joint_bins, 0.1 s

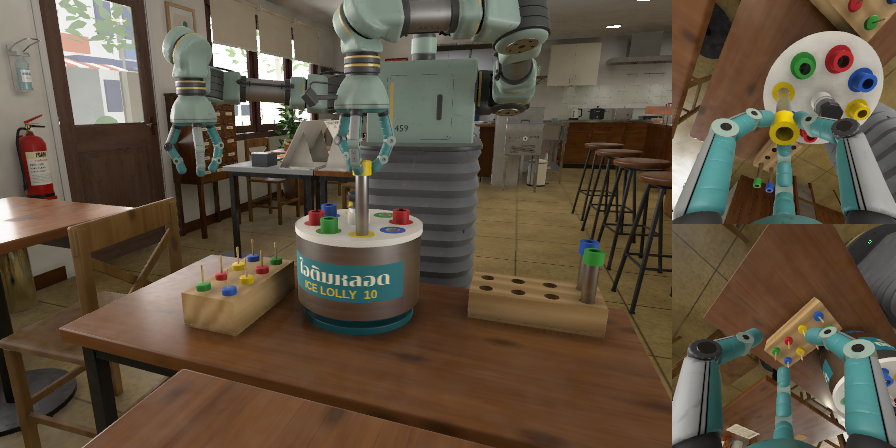R joints 101 71 -88 101 -128 125 68, 439 -439 1008, 0 1 -100, -16 99 0, 56, tips 0 -36 147, 31 18 147, -31 18 147. L joints 108 1 -100 72 -103 106 -86, 521 -59 1032, 0 0 -100, -51 -86 0, 26, tips 0 20 146, 18 -10 146, -19 -11 146. Torso joints 340. Base. Camera 1276 108 1129, -93 -26 -25, -27 96 -1

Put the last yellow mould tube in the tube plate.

128 128 128 128 128 128 128 101 128 128 128 128 128 128 128 128 128 122 128 126 130 125 122 133 19 128 128 128 128 129 129 128 128 128 128 128 128 128
